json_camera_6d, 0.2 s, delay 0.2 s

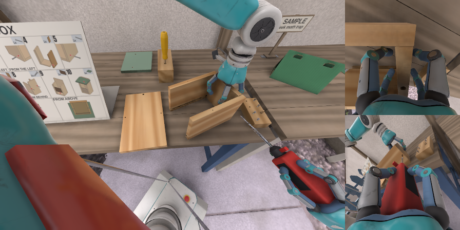R 307 132 295, -44 -75 49, -1 55 83, 34, tips 0 -24 122, 22 0 122, 0 23 122, -25 0 122. L 180 -76 426, 0 57 82, 31 -78 54, 56, tips 0 34 123, 34 0 123, 0 -35 123, -34 0 123. Base. Head 35 55. Camera 1225, 0 -57 -82
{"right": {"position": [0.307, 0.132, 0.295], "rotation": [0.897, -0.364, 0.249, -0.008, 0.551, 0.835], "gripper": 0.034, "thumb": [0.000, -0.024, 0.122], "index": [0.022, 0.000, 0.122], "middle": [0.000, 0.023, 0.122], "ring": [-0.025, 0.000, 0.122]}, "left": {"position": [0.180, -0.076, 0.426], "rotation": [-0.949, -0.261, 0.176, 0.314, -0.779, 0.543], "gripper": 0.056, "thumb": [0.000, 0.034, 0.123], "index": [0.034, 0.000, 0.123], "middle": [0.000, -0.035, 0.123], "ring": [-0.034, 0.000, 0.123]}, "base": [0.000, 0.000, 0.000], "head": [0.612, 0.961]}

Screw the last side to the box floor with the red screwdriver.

{"right": {"position": [0.307, 0.132, 0.294], "rotation": [0.897, -0.364, 0.249, -0.008, 0.551, 0.834], "gripper": 0.019, "thumb": [0.000, 0.014, 0.091], "index": [-0.024, 0.001, 0.074], "middle": [-0.002, -0.025, 0.072], "ring": [0.024, 0.001, 0.070]}, "left": {"position": [0.181, -0.074, 0.428], "rotation": [-0.949, -0.260, 0.176, 0.314, -0.779, 0.542], "gripper": 0.056, "thumb": [0.000, 0.035, 0.123], "index": [0.034, 0.000, 0.123], "middle": [0.000, -0.036, 0.122], "ring": [-0.035, 0.000, 0.123]}, "base": [0.000, 0.000, 0.000], "head": [0.612, 0.961]}
